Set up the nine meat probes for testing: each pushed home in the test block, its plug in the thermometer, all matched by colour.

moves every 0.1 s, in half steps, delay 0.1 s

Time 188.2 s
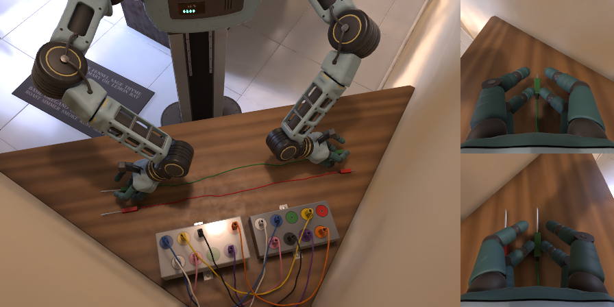C565 R441725323429570492489500599025t519479631i519521631m481511629r481488629e423645358 L593724355586547518520501402021t519518631i519481631m481489629r481511629e579644389

Rr500520489
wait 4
R503484504498504495500 L497484501494496504500
R505466503495508488500 L493466501487490507500
R510444503490512479500 L489444499479484514500
R513430504488514474500 L487428498475480519500
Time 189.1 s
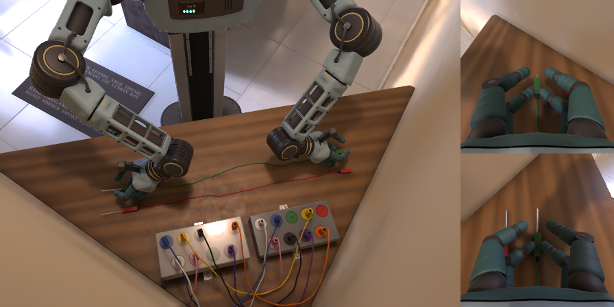C565 R442723323430571492490502600025t519479631i519521631m481511629r481489629e422644358 L593722354585549518522498402021t519518631i519481631m481489629r481511629e580643389

R515420505487516469500 L486418497471476521500
R515416505486518466500 L484414496470474523500
R516416504486520466500e448458523 L484416496470474523500
R517418502486520466500e455464522 L482420496470474523500
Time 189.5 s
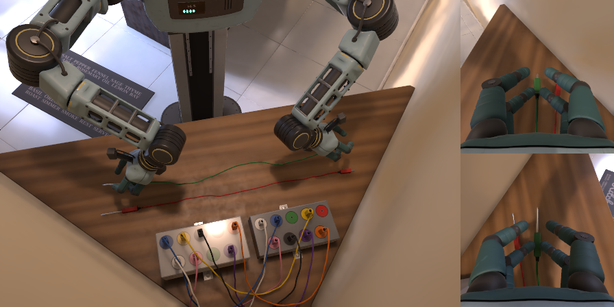C565 R445711324443582492500510599025t519479631i519521631m481511629r481489629e413637361 L590710354576562519535486407021t519518631i519481631m481489629r481511629e587633394

R519422498486520466500e460470522 L484426492469474522500
R519428494487518464500e462476523 L486434488469472522500
R517432488487518464500 L487442487469472522500
R516436486486518466500 L487448485470474523500
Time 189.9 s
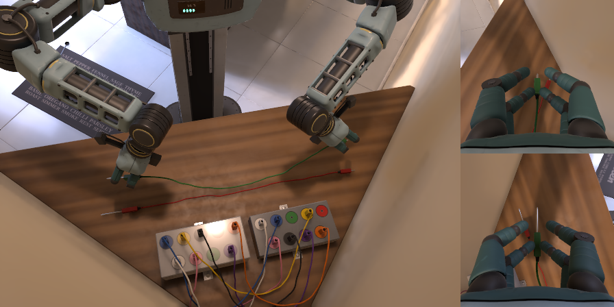C565 R448698323460591490514518597025t519479631i519521631m481511629r481489629e405631365 L587698352563575518551476417021t519518631i519481631m481489629r481511629e592626400

R518438487486518466500 L488452483469474522500
R518438487486518466500 L488454483468474524500
R518440487486518466500 L487452482468474524500
R518440487484518465500 L486452484468474524500
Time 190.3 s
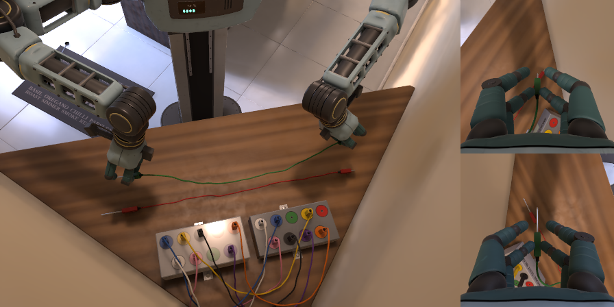C565 R452687320477596485528521594025t519479631i519521631m481511629r481489629e399629369 L585689349550586512567471431021t519518631i519481631m481489629r481511629e597623406

R521440486484518465500 L486454484469474522500
R521440486485520463500 L486456484469474522500
R521440486487518464500 L485456481469474522500
R521442484486518466500 L486456479468474524500
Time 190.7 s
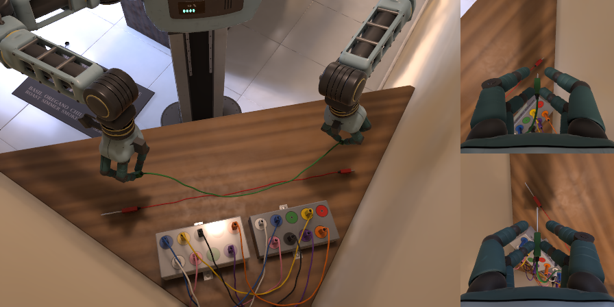C565 R455677317495597477543522588025t519479631i519521631m481511629r481489629e394628373 L582682345536593502580470448021t519518631i519481631m481489629r481511629e600621410

R521446479486518466500 L485458477470476523500
R521452479487516469500 L486462475471478521500
R517468484491512478500 L491474482481484515500
R508482493495506488500 L496486491489492508500
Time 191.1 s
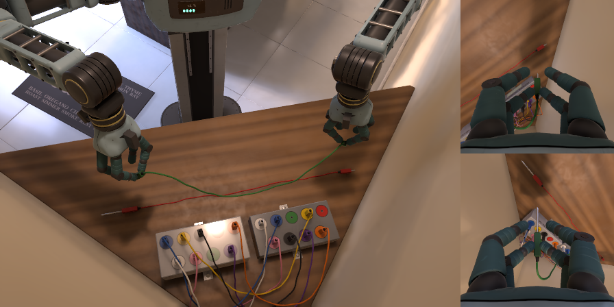C565 R459668314512594469556519581025t519479631i519521631m481511629r481489629e392628375 L579675341524597489590474466021t519518631i519481631m481489629r481511629e603621414

hold
hold
L499500502
hold
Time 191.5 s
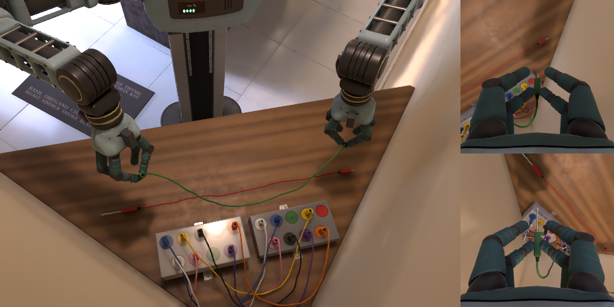C565 R461666312515593467559518579025t519479631i519521631m481511629r481489629e391628375 L578673339521597486592476470021t519519631i519481631m481489629r481511629e603621415

hold
L499500502
hold
L499500502
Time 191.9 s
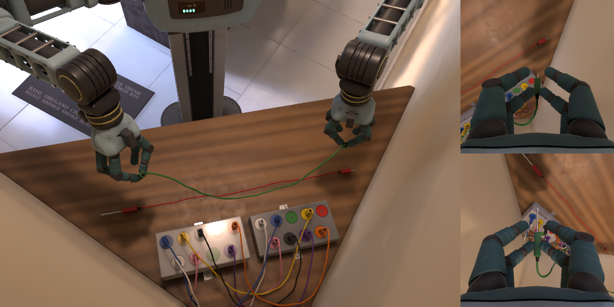C565 R461666312515593467559518579025t519479631i519521631m481511629r481489629e391628375 L578673339521597486592476470021t519519631i519481631m481489629r481511629e603621415

hold
hold
hold
R503498499498500499500 L498500499
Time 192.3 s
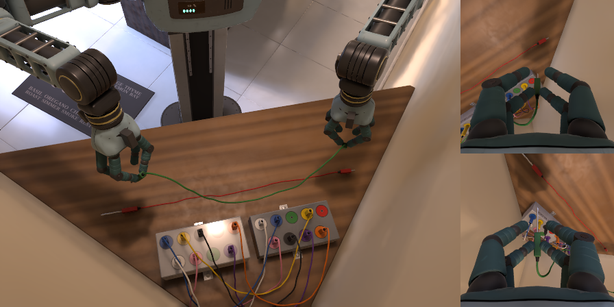C565 R461666312515593467559518579025t519479631i519521631m481511629r481489629e391628375 L578673339521597486592476470021t519519631i519481631m481489629r481511629e603621415

R511496483497504492500 L496496480493494505500
R523492462492508485500 L495494457486488511500
R536494437491512478500e526498479 L493496429479484514500
R545498420488514474500 L492500409476482517500
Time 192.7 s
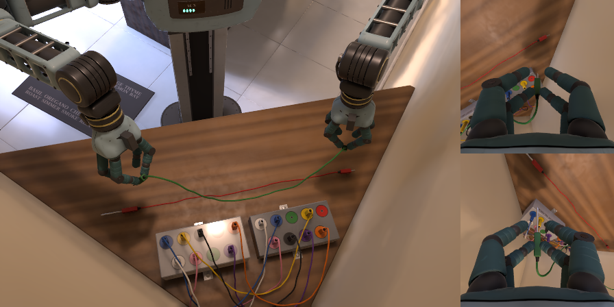C565 R462665310518592465561517577025t519479631i519521631m481511629r481489629e392629374 L578673336519597483594477474021t519519631i519481631m481489629r481511629e602621413

R554502402487514471500 L490502390473480518500
R558506393486516470500 L490504377472478520500
R562504386484516470500 L488504369470476521500e443520436
R566506386485518468500 L486506368469476522500
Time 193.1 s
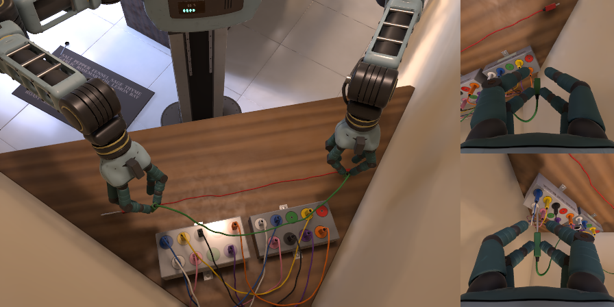C565 R471665294529586458569512571025t519479631i519521631m481511629r481489629e399629369 L576673318512595472598484487021t519519631i519481631m481489629r481511629e597623406

R577506395484516470500 L475508371470478521500
R589510411486516470500 L462514380471480517500
R604512440487512478500 L440530401478484513500
R609512470490508484500 L423548430482488509500
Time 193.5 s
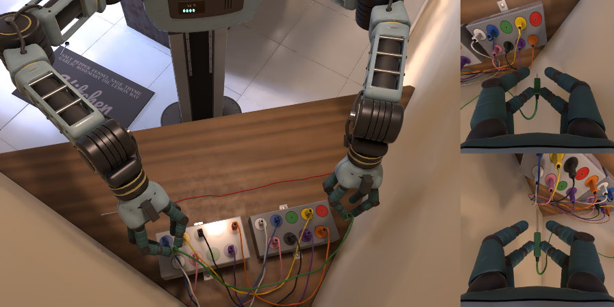C565 R483667275538577449577504564025t519479631i519521631m481511629r481489629e413632362 L572675296505591459600496502021t519519631i519481631m481489629r481511629e585628394

R590504507 L419556484489488504500
R564496537 L423552538493488501500
R529490559 L437530589497484501500
R506494568e466484510 L451514616499482502500
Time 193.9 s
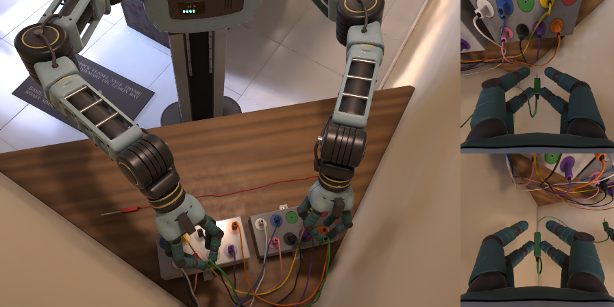C565 R499668272541572445579501561025t519479631i519521631m481511629r481489629e423634359 L559684289505588453600500510021t519518631i519481631m481489629r481511629e577632389

R493522559 L466524613499484502500
R492552543 L478550589500486500500e534488526
R495582520 L488574550
R498594504 L496584518
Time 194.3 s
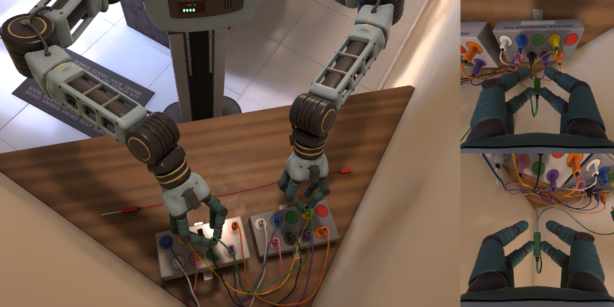C565 R499670282541571444580502561025t519479631i519521631m481511629r481489629e416632361 L552688306509587452598500519021t519519631i519481631m481489629r481511629e588627397

R500590496 L499578502
R501578498 L501568498
R500556500 L502550501
R501538503 L501534503
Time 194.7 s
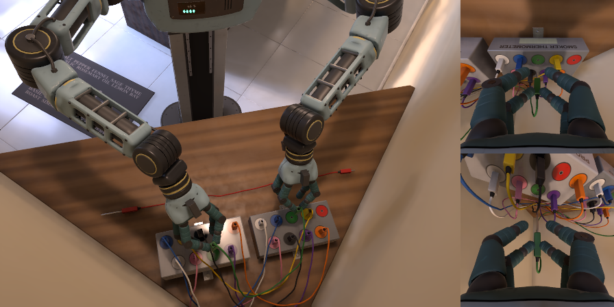C565 R499686281541572444579501561025t519479631i519521631m481511629r481489629e416638360 L552702308510588453598500521021t519519631i519481631m481489629r481511629e588631395

R499522502 L501520503
R499514502 L500510500
R499506502
L499502502
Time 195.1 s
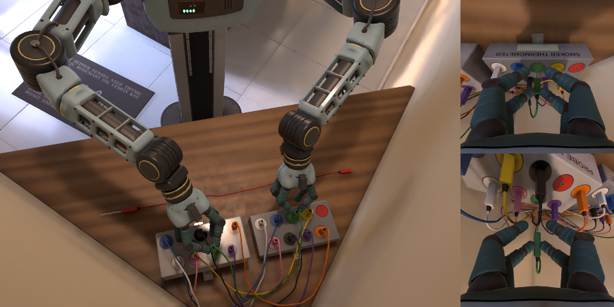C565 R499691281542572444579501561025t519479631i519521631m481511629r481489629e417641359 L552707308510588453598500521021t519519631i519481631m481489629r481511629e587634394

hold
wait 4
L501496503
hold
hold
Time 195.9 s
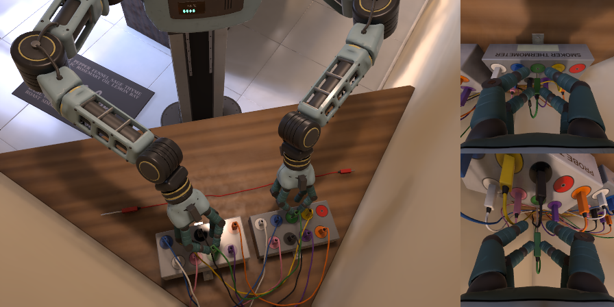C565 R499692281542572444579501561025t519479631i519521631m481511629r481489629e417641359 L552707308510588453598500521021t519519631i519481631m481489629r481511629e587634394

hold
R502510505501500498500 L500506504501500503500
R502518505 L502514505501498503500
R502524505 L502518505
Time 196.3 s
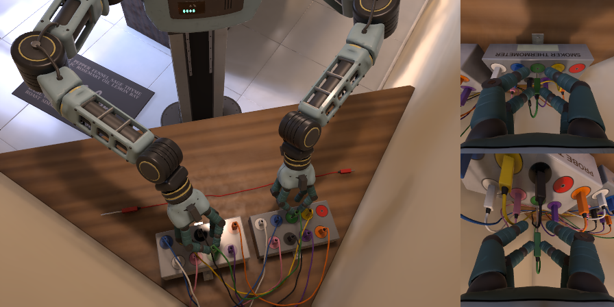C565 R500693281542572444579501561025t519479631i519521631m481511629r481489629e417641359 L552707308509588453598501521021t519519631i519481631m481489629r481511629e587634394

R500520504e508502497 L501516503
R500518504e508502497 L499512502
R498516504 L499510502
L501510503
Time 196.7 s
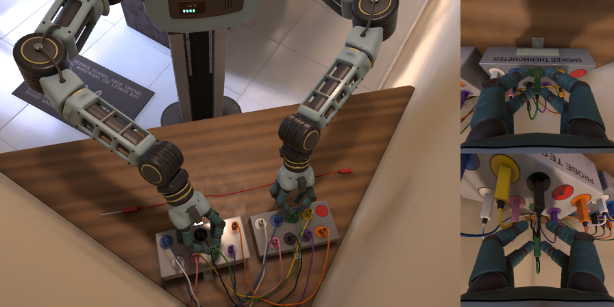C565 R500696282542572445579500561025t519479631i519521631m481511629r481489629e417642359 L552710308509588454598501522021t519519631i519481631m481489629r481511629e587635394

R499506502 L501510503
R501502503
hold
hold
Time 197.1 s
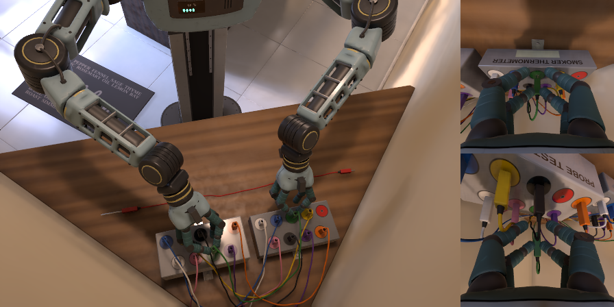C565 R500697282542572445579500561025t519479631i519521631m481511629r481489629e417643359 L552711308509588453598501522021t519519631i519481631m481489629r481511629e587636394

hold
R499510502 L501506503
R499518502 L501510503
R499528502 L501512503
R499528502
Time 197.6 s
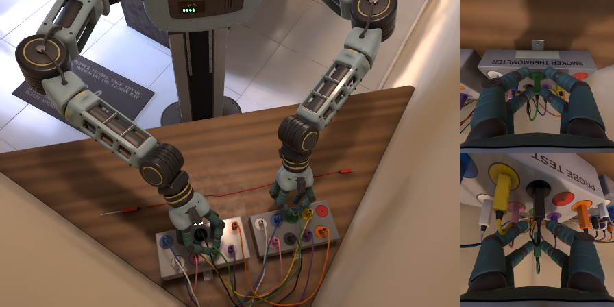C565 R500699282542572445579500561025t519479631i519521631m481511629r481489629e418643359 L552712308509588453598501522021t519519631i519481631m481489629r481511629e587636394

R501526503 L501508503
R501520503
R501518503
R500516500 L501506498
